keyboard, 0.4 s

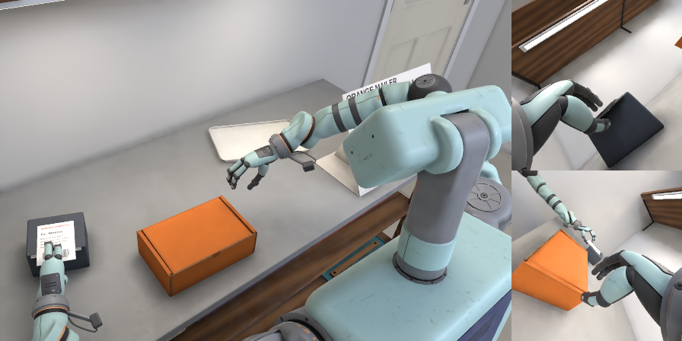R 44 732 830, -34 93 -14, -86 -37 -36, 36, tips 13 15 104, 18 64 105, 3 64 105. L -337 792 620, -29 47 83, 15 88 -45, 26, tips 13 -20 105, 17 -59 105, 3 -59 105. Base. Camera 1669, 7 63 77, 99 -10 0

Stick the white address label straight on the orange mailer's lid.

L> x11 thumb 0 -6 0 index 0 5 0 middle 0 5 0
